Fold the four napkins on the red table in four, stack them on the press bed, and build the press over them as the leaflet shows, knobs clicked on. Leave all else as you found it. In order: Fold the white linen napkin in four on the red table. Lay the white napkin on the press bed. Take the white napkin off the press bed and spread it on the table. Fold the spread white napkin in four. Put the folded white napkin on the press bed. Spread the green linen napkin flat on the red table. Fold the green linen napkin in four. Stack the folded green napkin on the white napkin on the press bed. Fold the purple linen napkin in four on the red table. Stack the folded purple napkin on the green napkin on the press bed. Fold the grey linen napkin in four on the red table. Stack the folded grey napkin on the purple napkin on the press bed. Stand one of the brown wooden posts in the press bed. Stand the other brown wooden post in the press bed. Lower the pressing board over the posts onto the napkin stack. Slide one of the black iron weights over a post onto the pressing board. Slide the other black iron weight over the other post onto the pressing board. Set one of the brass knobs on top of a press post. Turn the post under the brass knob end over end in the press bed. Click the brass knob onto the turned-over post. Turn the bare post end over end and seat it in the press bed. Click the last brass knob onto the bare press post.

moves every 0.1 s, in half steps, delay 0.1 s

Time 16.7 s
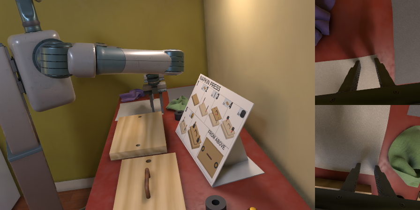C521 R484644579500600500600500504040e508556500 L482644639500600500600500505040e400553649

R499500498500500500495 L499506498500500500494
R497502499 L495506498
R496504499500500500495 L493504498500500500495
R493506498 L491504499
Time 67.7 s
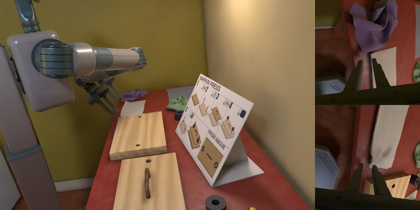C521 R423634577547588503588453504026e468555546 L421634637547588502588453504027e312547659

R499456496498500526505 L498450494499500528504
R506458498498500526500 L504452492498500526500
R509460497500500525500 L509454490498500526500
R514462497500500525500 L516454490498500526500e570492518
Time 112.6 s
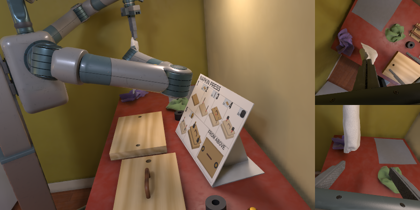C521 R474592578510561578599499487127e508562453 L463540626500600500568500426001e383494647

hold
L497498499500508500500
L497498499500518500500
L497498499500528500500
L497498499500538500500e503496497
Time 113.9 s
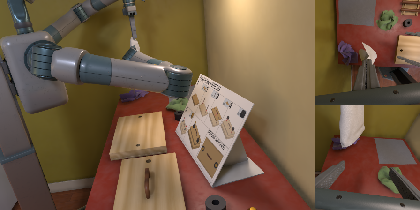C521 R474592578510561578599500487127e508562453 L463539627500600500518500402001e383494647

L497498499500546500500
L497498499500546500500e501496497
L498498501500546500500e498488494
L498498501499546498500
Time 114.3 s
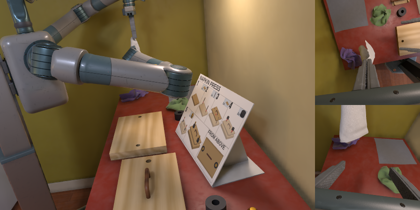C521 R474592578510561578599499487127e508562453 L463540627500600500491500400001e383493647

L497498499499548498500
L497498499500548500500
L498498501500546500500
L498498501500546500500e504502499
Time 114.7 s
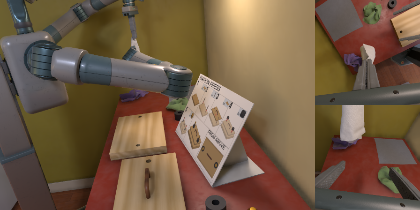C521 R474592578510561578599499487127e508562453 L463539627500600500465500406001e383494647

L498498501500546500500
L497498499502546499500
L497498499502546499500
L497498499500546500500e504500499
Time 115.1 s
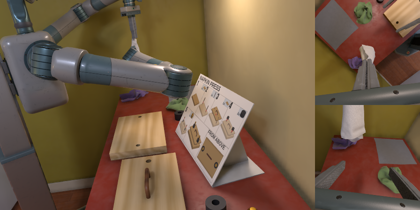C521 R474592578510561578599499487127e508562453 L463539627500600500442500419001e383494647

L498498501500546500500e501490496
L498498501500546500500
L498498501500546500500
L497498499500546500500
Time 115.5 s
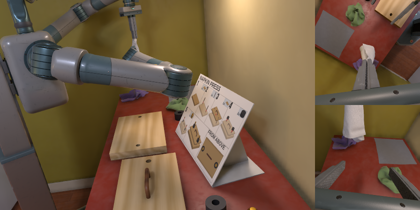C521 R474592578510561578599499487127e508562453 L463540628500600500422500437001e383493647

L498498501500546500500e506508500
L498498501500546500500
L498498501500544500500
L497498499500540500500
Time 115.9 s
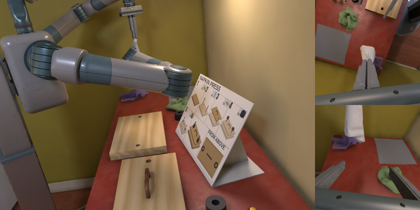C521 R474592578510561578599500487127e508562453 L463540628500600500409500460001e383494647

L497498499500532500500
L497498499500524500500
L497498499500516500500
hold
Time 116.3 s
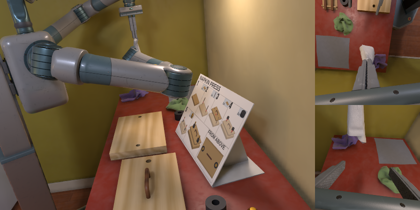C521 R474592578510561578599499487127e508562453 L463540628499600500403499477001e384495647

hold
hold
hold
hold
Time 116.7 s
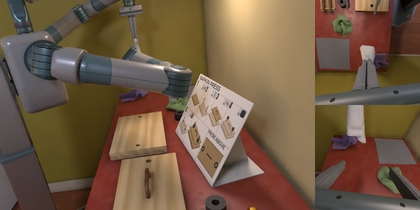C521 R474592578510561578599499487127e508562453 L463540628499600500402499479001e384495647

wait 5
R494498502502500499497 L497498499500508500500
R492496507504498499488 L497498499500516500500e503496497
R488496515506496500500 L497498499500528500500e498486494
R485494518506496500480 L499498496499536498500e498482494
R484494520508494499500 L499498496499542498500
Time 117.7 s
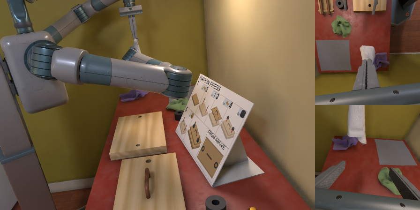C521 R473592580509559580599500489127e508563454 L463540628499600500401499489001e383493647

R484494520508494499472 L497498499499544498500
R484494522508494499500 L497498499500546500500
R484494522509494501492 L497498499500546500500
R484494522511496501500 L497498499502546499500e508504497
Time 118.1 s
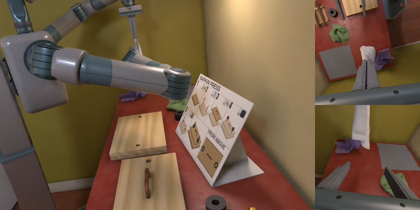C521 R470591584507556583600500492091e507565456 L463539628500600499401500514001e383494647

R484494522511496501492 L497498499502544499500
R482494521510496499500 L497498499500544500500
R482492521510494499491 L497498499500544500500
R484492522508494499500 L499498498500546500500
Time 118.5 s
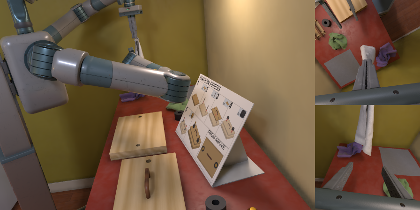C521 R468590588505551586600500494074e506569458 L463539628500600500408500539001e383495647

R484494522508494499492 L499498498500546500500e503498497
R484494522508494499500 L499498496500546500500
R482494521511494501492 L497496497499544498500
R484494520511494501500 L497498497499544498500
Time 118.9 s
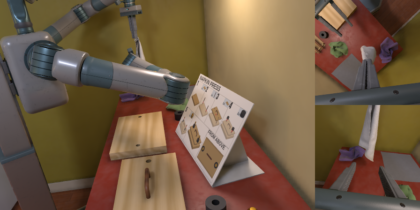C521 R466589592502547588600500498058e505571460 L463539628500600500421500561001e383495647

R484494520511496501492 L497498499499544498500e504506501
R484494520508496499500 L499500498500546500500
R484494520508496499493 L499498498500546500500e505494496
R484494520508494499500 L499498496500542500500
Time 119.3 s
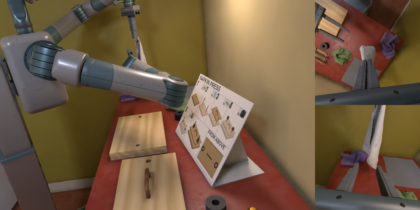C521 R463589595499542591600500501043e504574462 L463540628500600499439501580001e383495647

R485494518508494499497 L497496497500538500500
R487494513506496500500 L497498497500530500500
R491496510506498500500 L497498499500524500500
R494496506
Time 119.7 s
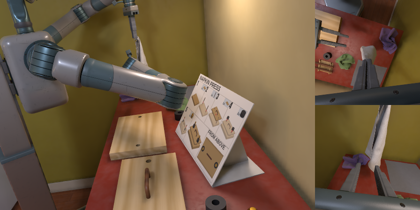C521 R461588598497538592600500504040e503576463 L463539628500600499457501590001e383495647

hold
hold
hold
hold
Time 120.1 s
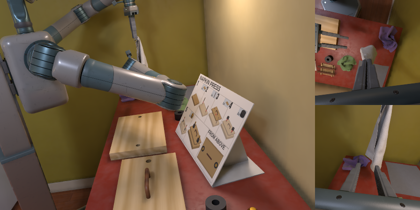C521 R461588599497537593600500504040e503577463 L463539628500600499461501592001e383495647

hold
hold
hold
hold
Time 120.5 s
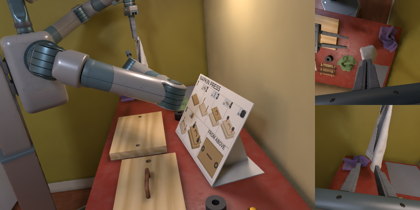C521 R461588599496537593600500504040e503577463 L463539628500600499461501592001e383495647

L499498498502502499500
hold
R499498498
L497498497500500500500
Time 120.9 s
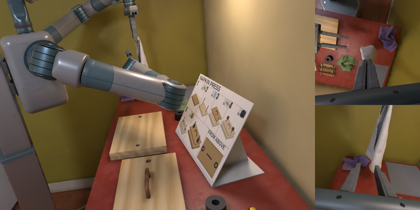C521 R461588599496537593600500504040e503577463 L463540628500600500462500592001e383495647

hold
R499498496
hold
hold
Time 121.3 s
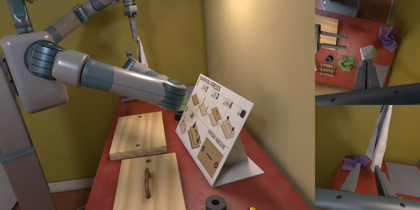C521 R461588599496537593600500504040e503577463 L463540628500600500462500592001e383495647

hold
hold
hold
hold
hold
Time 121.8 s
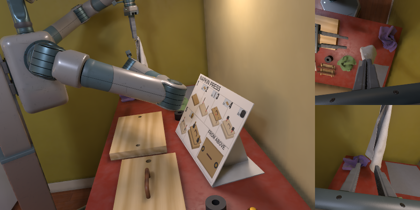C521 R461588599496537593600500504040e503577463 L463540628500600500462500592001e383495647

hold
hold
R498498507
R498498518
R498498532
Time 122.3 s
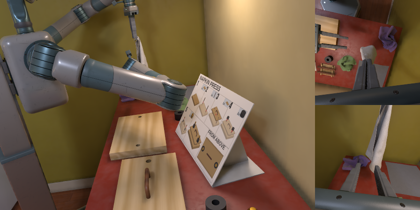C521 R461588600497537593600500504040e503577464 L463540628500600500462500592001e383495647

R497500541
R497500546
R495500546
R497500546
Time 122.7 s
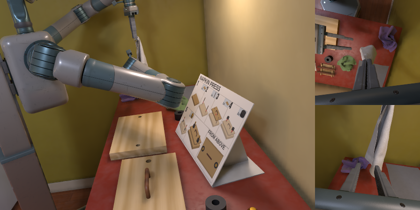C521 R461588607496537593600500504040e502577471 L463540628500600500462500592001e383495647

R497500546
R497502546
R497504546
R497508546497500499500
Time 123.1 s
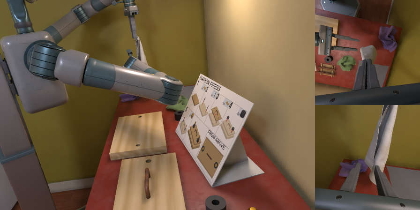C521 R460589615496537593600500504040e500577478 L463540628500600500462500592001e383495647

R496510544
R495512542500500500500
R496514537
R495512529
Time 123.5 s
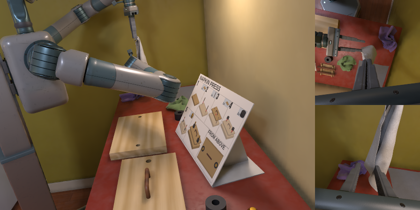C521 R460591623496538592600500504040e498577485 L463540628500600500462500592001e383495647

R496510520500500500500
hold
R499502503
hold
